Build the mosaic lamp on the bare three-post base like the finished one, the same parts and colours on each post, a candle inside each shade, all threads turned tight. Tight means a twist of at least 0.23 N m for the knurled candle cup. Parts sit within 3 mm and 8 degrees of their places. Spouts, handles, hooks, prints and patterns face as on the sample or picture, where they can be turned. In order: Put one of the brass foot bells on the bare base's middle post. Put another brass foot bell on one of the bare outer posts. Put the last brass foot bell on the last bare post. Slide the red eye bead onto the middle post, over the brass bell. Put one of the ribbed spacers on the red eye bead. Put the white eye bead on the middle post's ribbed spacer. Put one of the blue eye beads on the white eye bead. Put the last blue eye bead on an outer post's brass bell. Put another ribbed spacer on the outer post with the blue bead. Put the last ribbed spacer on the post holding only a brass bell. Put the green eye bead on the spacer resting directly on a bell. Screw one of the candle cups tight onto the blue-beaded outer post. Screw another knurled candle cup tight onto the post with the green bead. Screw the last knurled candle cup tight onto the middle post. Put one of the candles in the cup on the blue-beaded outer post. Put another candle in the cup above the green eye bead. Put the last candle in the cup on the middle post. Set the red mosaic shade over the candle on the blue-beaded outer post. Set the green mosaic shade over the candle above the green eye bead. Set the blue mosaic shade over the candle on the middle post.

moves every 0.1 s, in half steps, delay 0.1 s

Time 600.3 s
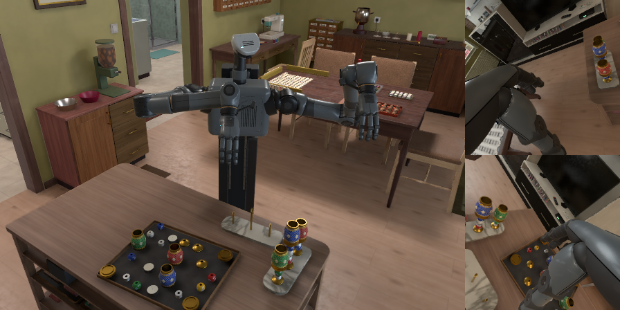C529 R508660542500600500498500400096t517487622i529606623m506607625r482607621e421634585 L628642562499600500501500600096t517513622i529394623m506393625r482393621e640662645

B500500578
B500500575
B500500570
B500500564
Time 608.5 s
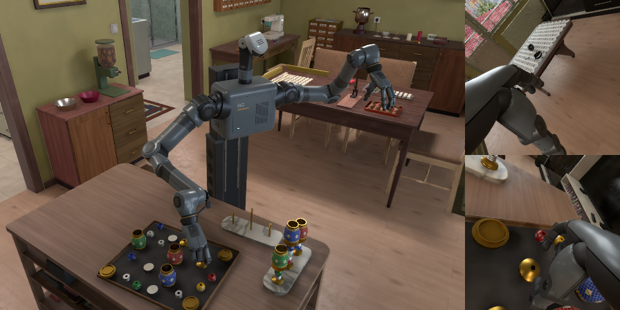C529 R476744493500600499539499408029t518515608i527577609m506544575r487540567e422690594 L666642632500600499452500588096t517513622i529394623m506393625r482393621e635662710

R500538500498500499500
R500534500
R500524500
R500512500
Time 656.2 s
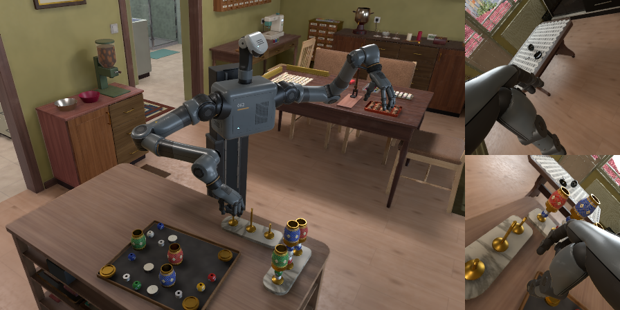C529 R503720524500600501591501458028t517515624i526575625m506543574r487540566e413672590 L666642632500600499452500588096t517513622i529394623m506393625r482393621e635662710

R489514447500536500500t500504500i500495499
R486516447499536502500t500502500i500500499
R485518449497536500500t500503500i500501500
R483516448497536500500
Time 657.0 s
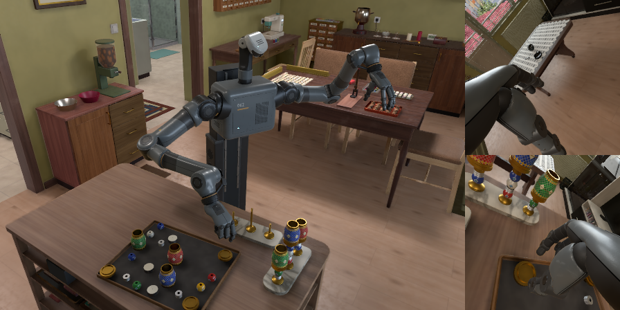C529 R497726502500600501558501418024t517518624i526574625m506543574r487540566e420680586 L665642632500600499452500588096t517513622i529394623m506393625r482393621e635662710

R482518449499536502500
R479518450499536502500
R481518451497538500500
R479518452498538499500
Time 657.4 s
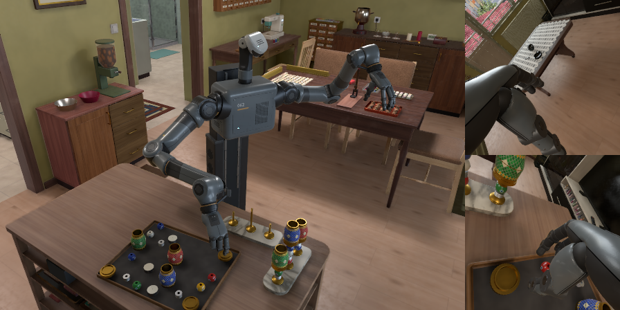C529 R492731490500600501529501404024t517518624i526574625m506543574r487540566e428687582 L665642632500600499452500588096t517513622i529394623m506393625r482393621e635662710

R479520452500536500500
R481520456499532502500
R483520463499528502500
R486520470499518502500
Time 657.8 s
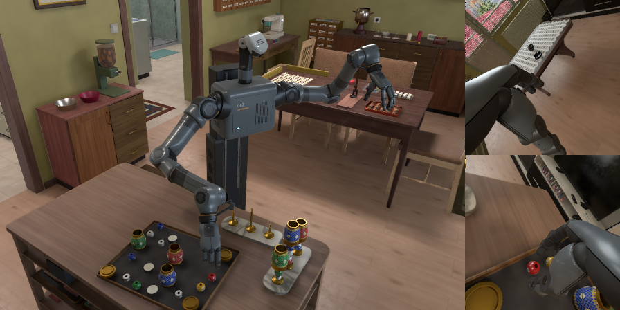C529 R488734481500600500506500400024t517518624i526574625m506543574r487540566e434690579 L665642632500600499452500588096t517513622i529394623m506393625r482393621e635662710

R488516477500510500500
R494510488
hold
hold
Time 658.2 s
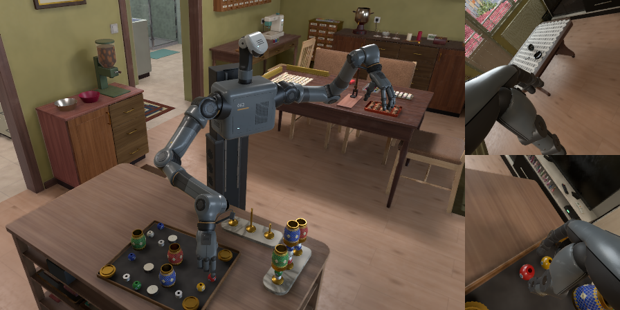C529 R486738476500600501496501400024t517518624i526574625m506543574r487540566e438691577 L665642632500600499452500588096t517513622i529394623m506393625r482393621e635662710

hold
R499508502499500502500
R499518502
R499532502
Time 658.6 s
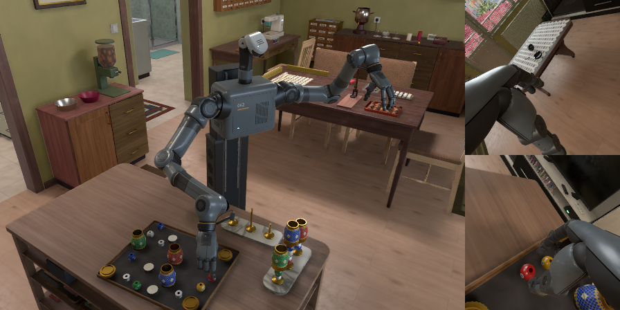C529 R486740476499600500497500400024t517518624i526574625m506543574r487540566e438692577 L665642632500600499452500588096t517513622i529394623m506393625r482393621e635662710

R500538500
R500534500498500499500
R500522500
R500512503
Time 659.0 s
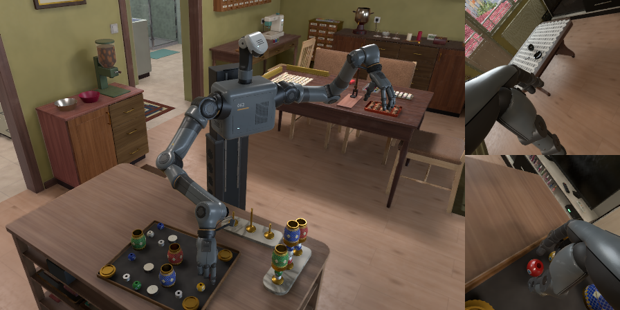C529 R486747476500600500496500400024t517518624i526574625m506543574r487540566e440694578 L665642632500600499452500588096t517513622i529394623m506393625r482393621e635662710

hold
R500500500
hold
Rt500503500i500497500
R498500499t500505500i500494500
R498502499t500505500
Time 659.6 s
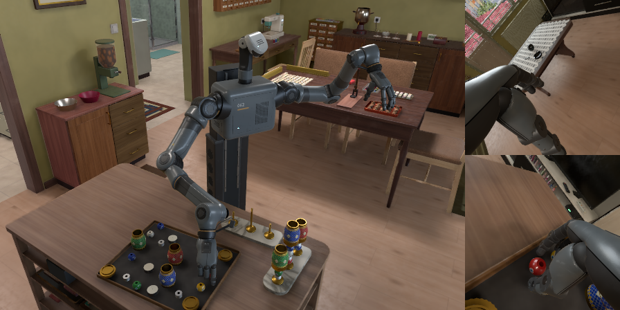C529 R486747476500600500497500400022t517520624i526573625m506543574r487540566e440695578 L665642632500600499452500588096t517513622i529394623m506393625r482393621e635662710

Rt500505500i500494500
Rt500505500i500494500
Rt500505500i500494500
Rt500502500
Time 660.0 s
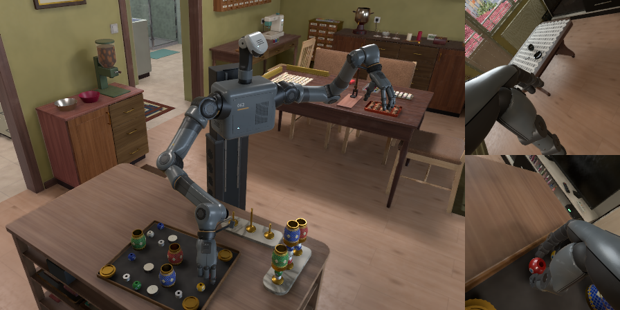C529 R486748476500600499497499400013t517525624i525566625m506543574r487540566e440695578 L665642632500600499452500588096t517513622i529394623m506393625r482393621e635662710

Rt501505498i500494498
Rt501511497i499490496m500500497r500500497
Rt502515496i499486495
R500498500i499487496m500500497r500500497
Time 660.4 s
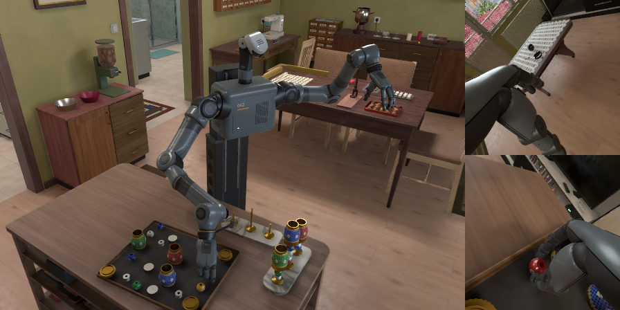C529 R486748476500600500497499400011t516526623i525563624m506544572r487540564e440695578 L665642632500600499452500588096t517513622i529394623m506393625r482393621e635662710

R503484503t503514497m500500497r500500497
R506468508i499487496m500500497r500500497
R516464518502490501500m500500497r500500497
R527466530502478501500e473482504
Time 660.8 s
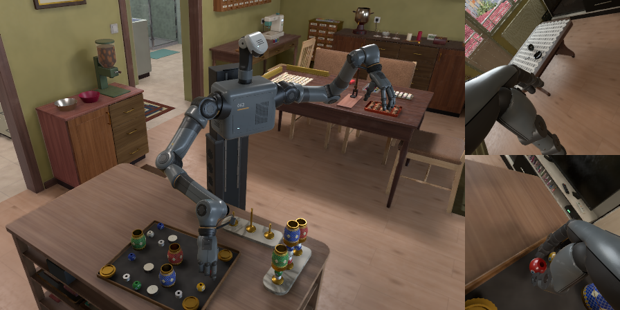C529 R488743478499600500500500400010t515527623i525563625m506544569r487540561e438693578 L665642632500600499452500588096t517513622i529394623m506393625r482393621e635662710

R531466538500470500500m500500497r500501497
R533470542500466500500
R534472541501464498500
R536472542501464498500t504514497m500501498r500501498
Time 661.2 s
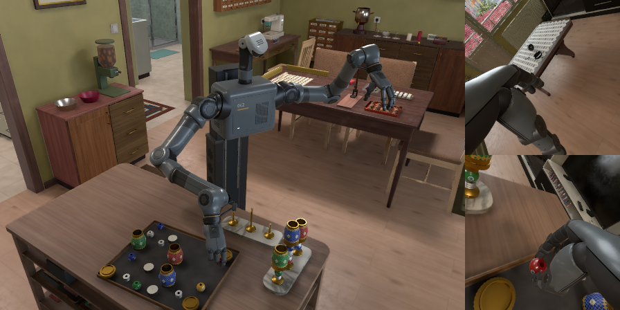C529 R495736486499600500524500403010t515527623i525563625m506544566r487541558e431689580 L665642632500600499452500588096t517513622i529394623m506393625r482393621e635662710

R534472543500464500500
R532474544500462500500
R532474544501464498500
R530474545501464498500
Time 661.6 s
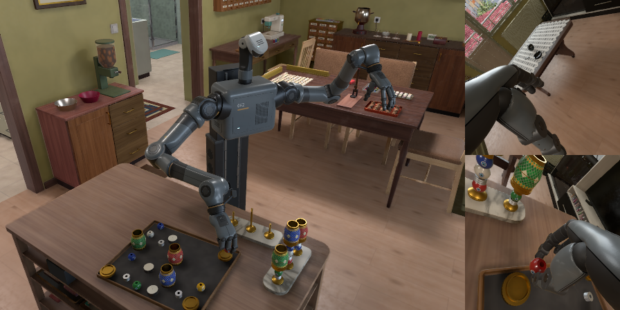C529 R502730496499600499550500413010t515527623i525564625m506545564r487542556e427685581 L665642632500600499452500588096t517513622i529394623m506393625r482393621e635662710

R530474545503464500500
R530474545502464501500
R530474545500464500500
R529476547501464498500
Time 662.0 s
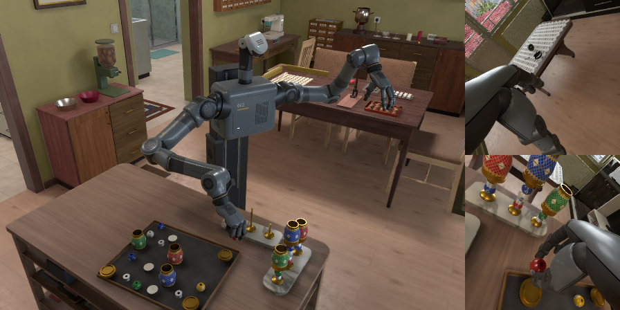C529 R508725505499600499569500428010t516527623i525564625m506545564r487542556e424681581 L665642632500600499452500588096t517513622i529394623m506393625r482393621e635662710

R526474547501464498500
R526474547501464498500
R525476549502464501500
R525476549502464501500t505514496m500500499r500501500
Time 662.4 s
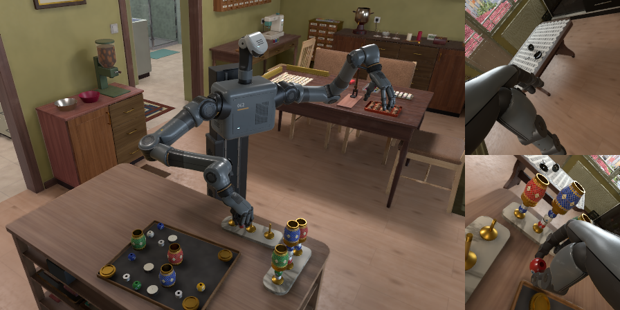C529 R515719517499600500588501453010t516527623i525564625m506545564r487542556e422676581 L665642632500600499452500588096t517513622i529394623m506393625r482393621e635662710

R525476549501464498500
R524476550501464498500
R522476552500464500500
R521478550500464500500
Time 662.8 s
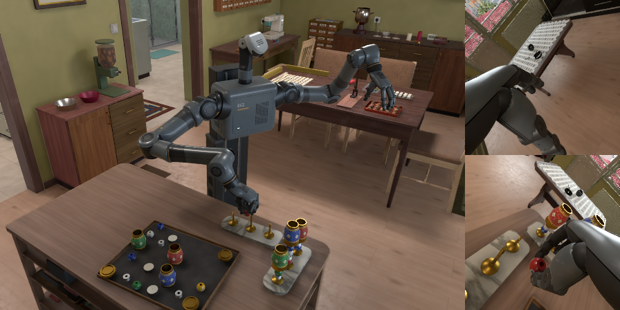C529 R520714528499600499598500479010t517527623i525564625m506545563r486543556e422673579 L665642632500600499452500588096t517513622i529394623m506393625r482393621e635662710

R519482546503466500500
R519484544503470500500
R515492535500482500500
R511498527500492500500
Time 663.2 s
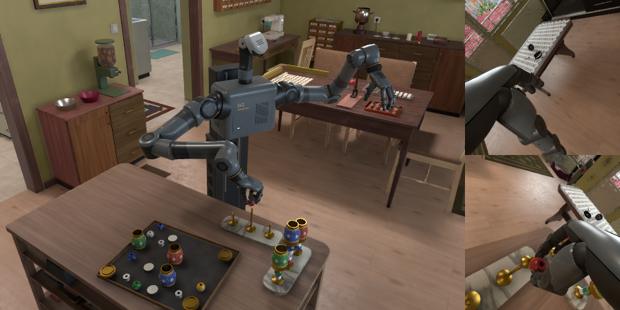C529 R524711537499600500600501499010t517527623i525564625m506545563r486543556e423673578 L666642632500600499452500588096t517513622i529394623m506393625r482393621e635662710

R505502517
hold
hold
hold
R500502500
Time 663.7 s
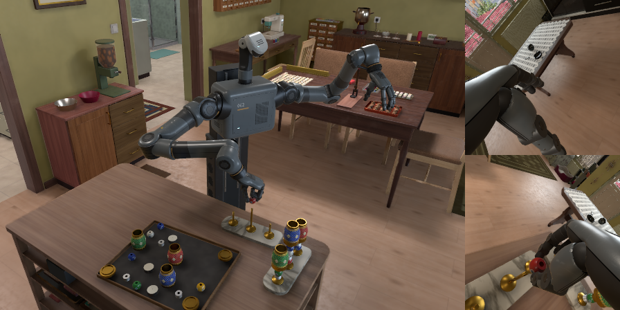C529 R525711539499600500600501501010t517527623i525564625m506545563r486543556e423673578 L665642632500600499452500588096t517513622i529394623m506393625r482393621e635662710

R500506500500504500500
R497510500500506500500
R497510500500506500500
R500510500501506498500
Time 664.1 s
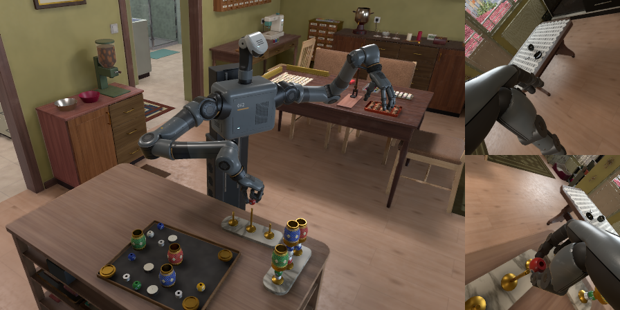C529 R525713539499600500600501498010t517527623i525564625m506545563r486543556e423673578 L666642632500600499452500588096t517513622i529394623m506393625r482393621e635662710

R500512500501506498500
R500512500
R500510500
R500510500
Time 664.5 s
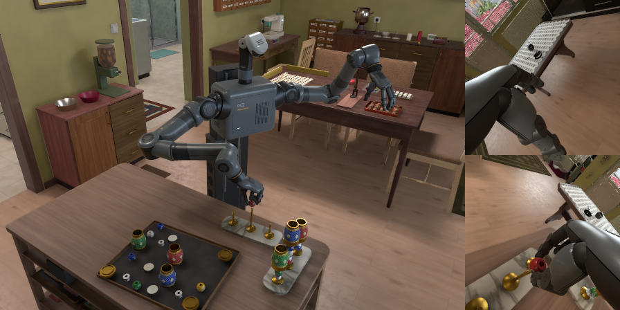C529 R525716540500600501600500495010t517527623i525564625m506545563r486543556e422675580 L665642632500600499452500588096t517513622i529394623m506393625r482393621e635662710

R500512500
R500512500
R499510502
R499510502
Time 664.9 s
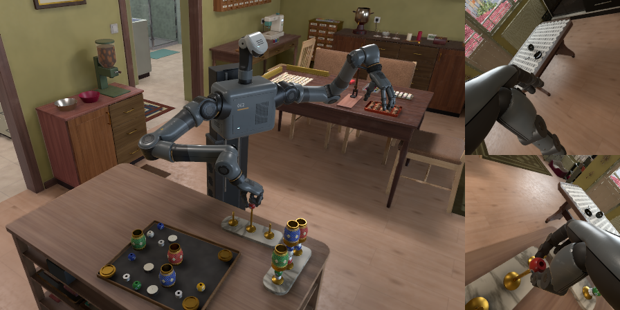C529 R525718539500600501600500495010t517527623i525564625m506545563r486543556e422676580 L665642632500600499452500588096t517513622i529394623m506393625r482393621e635662710

R500512500
hold
hold
hold
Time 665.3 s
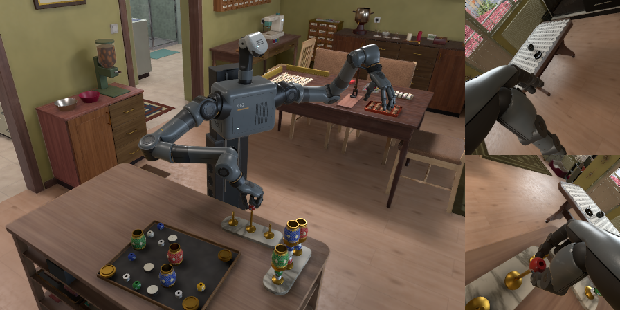C529 R525720539500600501600500495010t517527623i525564625m506545563r486543556e422676580 L666642632500600499452500588096t517513622i529394623m506393625r482393621e635662710

R499508502
R499516502
R500530500
R500542500
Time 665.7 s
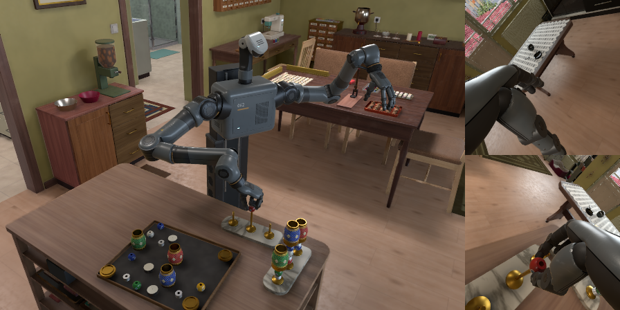C529 R525722539500600500600500495010t517528623i525564625m506545563r486543556e422677581 L666642632500600499452500588096t517513622i529394623m506393625r482393621e635662710

R500554500
R499560502
R499556502
R499548502
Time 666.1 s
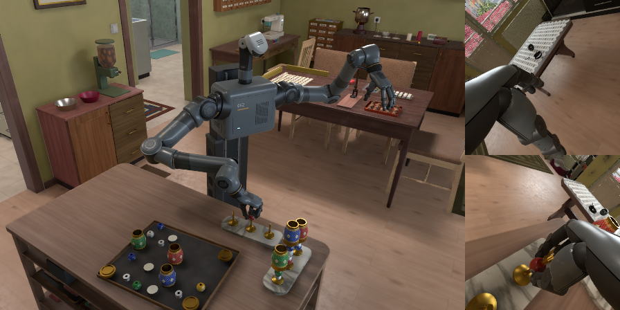C529 R525734539500600501600500495010t517528623i525564625m506545563r486543556e423681582 L666642632500600499452500588096t517513622i529394623m506393625r482393621e635662710

R499534502
R499522502
hold
hold
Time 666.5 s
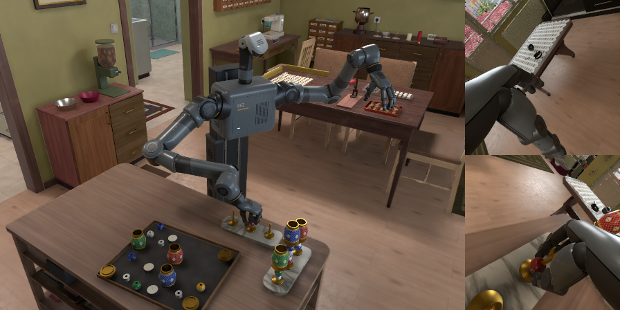C529 R525741539500600501600500495010t517528623i525564625m506545563r486543556e424684583 L666642632500600499452500588096t517513622i529394623m506393625r482393621e635662710

R500500500
hold
Rt503509498i499489497
R499500502t501503499i500496499
Rt500499500i500501500
Rt500499500i500501500
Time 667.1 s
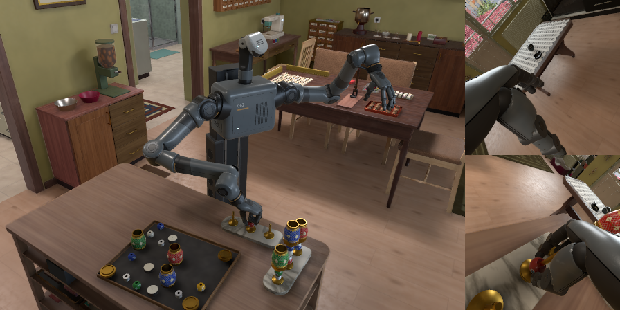C529 R525741539500600501600500495011t516527623i525565625m506545563r486543556e425685584 L666642632500600499452500588096t517513622i529394623m506393625r482393621e635662710

Rt500498500i500501500
R500500500t500498500i500502500
Rt500495500i500506499m500500502r500499502
Rm500500506r500499505
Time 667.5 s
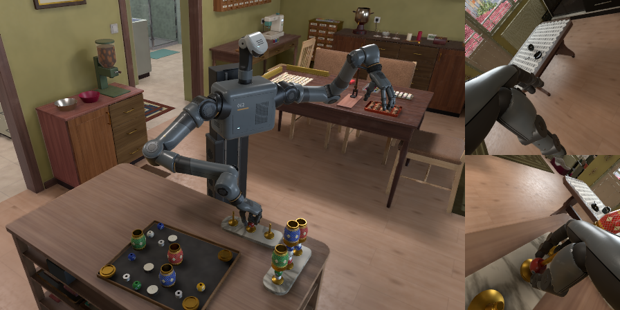C529 R525741540500600501600500495015t516525623i525567625m506545563r486543556e425685584 L665642632500600499452500588096t517513622i529394623m506393625r482393621e635662710

Rr500497506
Rt501503500i500497500m500499509r500498508
R500498500499500502500t501505500i500497500
Ri500497500
